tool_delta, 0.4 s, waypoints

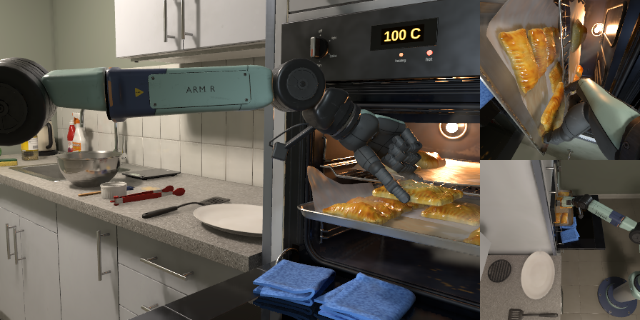R 260 125 644, 59 67 -45, 60 0 80, 62, tips 16 -6 124, 15 98 125, 6 45 63, -10 42 56, -22 42 51. Camera 307, 0 13 99, 100 -1 0

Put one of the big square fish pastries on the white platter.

R490490487501500501485t500516502i500485502m500500500r500501499l501499500
